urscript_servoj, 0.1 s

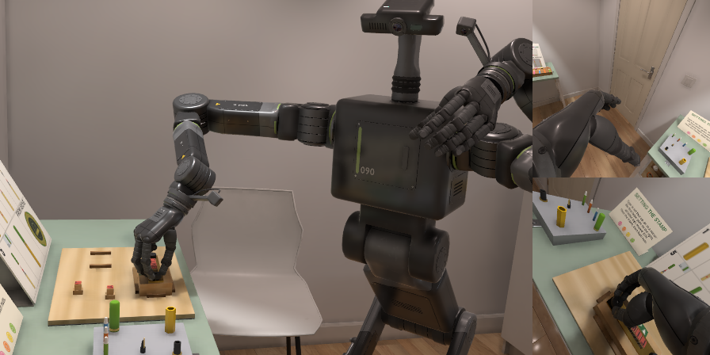R joints 94 68 -112 116 42 -57 79, 471 -326 841, 0 1 -100, 98 -21 -1, 17, tips 15 30 124, 24 63 125, 6 63 125, -10 43 56, -22 42 51. L joints 76 58 -27 125 64 -91 95, 468 225 1211, 43 -60 -68, -86 -50 -10, 96, tips 15 12 123, 21 -106 124, 4 -106 125, -13 -107 122, -28 -104 102. Torso joints 268. Camera 1345 562 1320, -80 -56 -21, -59 81 7
servoj([1.6485, 1.1954, -1.9610, 2.0233, 0.7368, -0.9978, 1.3771]) # right
rq_move(209) # right
set_thumb([0.015, 0.030, 0.124]) # right
set_index([0.024, 0.063, 0.125]) # right
set_middle([0.006, 0.063, 0.125]) # right
set_ring([-0.010, 0.043, 0.056]) # right
set_little([-0.022, 0.042, 0.051]) # right
servoj([1.3197, 1.0090, -0.4656, 2.1870, 1.1234, -1.5883, 1.6529]) # left
rq_move(0) # left
set_thumb([0.015, 0.012, 0.123]) # left
set_index([0.021, -0.106, 0.124]) # left
set_middle([0.004, -0.106, 0.125]) # left
set_ring([-0.013, -0.107, 0.122]) # left
set_little([-0.028, -0.104, 0.102]) # left
set_torso([0.268])

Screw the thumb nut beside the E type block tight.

servoj([1.5863, 1.0399, -1.8799, 1.9966, 0.7562, -1.4120, 1.8692]) # right
rq_move(250) # right
set_thumb([0.017, 0.042, 0.121]) # right
set_index([0.022, 0.055, 0.123]) # right
set_middle([0.006, 0.057, 0.122]) # right
set_ring([-0.010, 0.044, 0.055]) # right
set_little([-0.021, 0.042, 0.051]) # right
